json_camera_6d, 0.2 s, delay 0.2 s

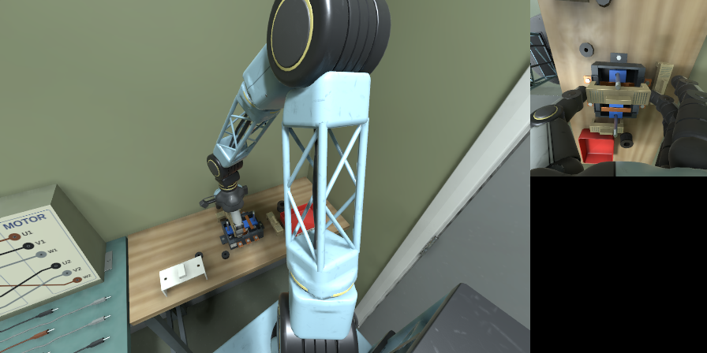R -122 165 868, -1 75 66, -43 -60 68, 98, tips 0 -62 176, 30 95 176, 0 59 178, -30 95 176. Camera 1648, 0 -75 -66
{"arm": {"position": [-0.122, 0.165, 0.868], "rotation": [-0.905, 0.277, -0.324, -0.426, -0.598, 0.679], "gripper": 0.098, "thumb": [0.000, -0.062, 0.176], "index": [0.030, 0.095, 0.176], "middle": [0.000, 0.059, 0.178], "ring": [-0.030, 0.095, 0.176]}}

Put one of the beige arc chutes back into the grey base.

{"arm": {"position": [-0.122, 0.172, 0.873], "rotation": [-0.905, 0.278, -0.322, -0.425, -0.603, 0.675], "gripper": 0.083, "thumb": [0.000, -0.017, 0.168], "index": [0.030, 0.095, 0.176], "middle": [0.000, -0.006, 0.158], "ring": [-0.030, 0.094, 0.176]}}
